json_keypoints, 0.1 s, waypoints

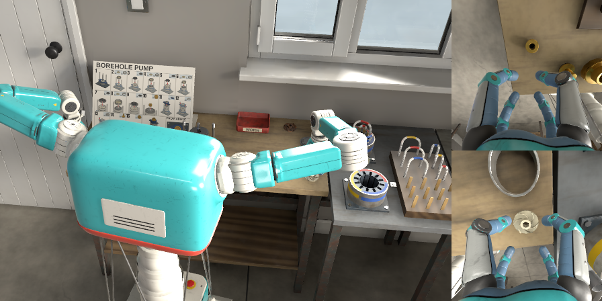R 435 -471 60, 1 1 -100, -71 -70 -2, 68, tips 0 -40 123, 40 0 123, 0 41 123, -40 0 123. L 287 418 60, -1 0 -100, 79 -62 0, 42, tips 0 28 123, 27 0 123, 0 -28 123, -27 0 123. Camera -933 -469 1247, 74 18 -65, 25 -97 2
{"right": {"points": [433.3, -471.9, 179.9, 466.4, -440.1, 60.6, 403.6, -501.5, 59.2], "thumb": [0.0, -40.5, 122.9], "index": [40.1, 0.0, 123.4], "middle": [0.0, 40.7, 123.2], "ring": [-40.4, 0.0, 123.1]}, "left": {"points": [287.9, 418.1, 179.9, 311.5, 398.6, 59.8, 262.6, 437.0, 60.0], "thumb": [0.0, 28.0, 123.0], "index": [27.3, 0.0, 123.3], "middle": [0.0, -27.5, 123.3], "ring": [-27.3, 0.0, 123.3]}}

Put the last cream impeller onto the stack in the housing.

{"right": {"points": [435.3, -471.4, 137.9, 468.2, -439.8, 18.6, 405.8, -500.9, 17.2], "thumb": [0.0, -40.5, 122.7], "index": [40.5, 0.0, 123.4], "middle": [0.0, 40.8, 123.5], "ring": [-40.8, 0.0, 123.1]}, "left": {"points": [287.7, 417.9, 180.1, 311.1, 398.5, 60.0, 262.6, 436.7, 60.2], "thumb": [0.0, 27.7, 122.3], "index": [27.7, 0.0, 123.4], "middle": [0.0, -27.9, 123.4], "ring": [-27.7, 0.0, 123.4]}}
